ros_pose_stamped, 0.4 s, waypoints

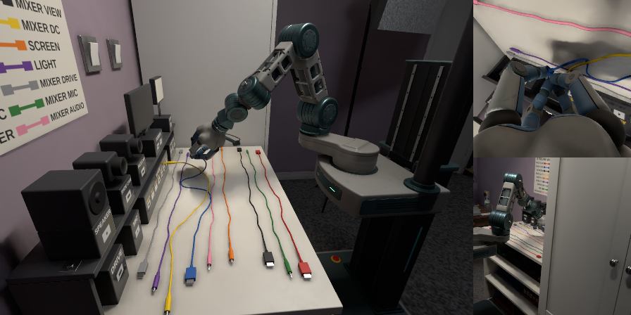R 617 -130 76, 55 -38 -75, 63 78 6, 17, tips 0 -26 157, 7 0 157, 0 11 160, -6 0 157. Base. Camera 553 721 430, -10 -91 -40, -99 10 1
pose: {position: {x: 0.6173, y: -0.1303, z: 0.0764}, orientation: {x: 0.321, y: 0.878, z: -0.092, w: 0.344}}
gripper: {position: 0.0171}
thumb: {thumb_x: 0.0000, thumb_y: -0.0255, thumb_z: 0.1569}
index: {index_x: 0.0068, index_y: 0.0000, index_z: 0.1574}
middle: {middle_x: 0.0000, middle_y: 0.0106, middle_z: 0.1595}
ring: {ring_x: -0.0056, ring_y: 0.0000, ring_z: 0.1572}
base: {forward: 0.0000, left: 0.0000, turn_left: 0.000}

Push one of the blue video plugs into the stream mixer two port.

pose: {position: {x: 0.6199, y: -0.0790, z: 0.0771}, orientation: {x: 0.183, y: 0.917, z: -0.037, w: 0.353}}
gripper: {position: 0.0030}
thumb: {thumb_x: 0.0000, thumb_y: 0.0095, thumb_z: 0.1339}
index: {index_x: -0.0401, index_y: 0.0000, index_z: 0.1084}
middle: {middle_x: 0.0000, middle_y: -0.0412, middle_z: 0.1066}
ring: {ring_x: 0.0412, ring_y: 0.0000, ring_z: 0.1083}
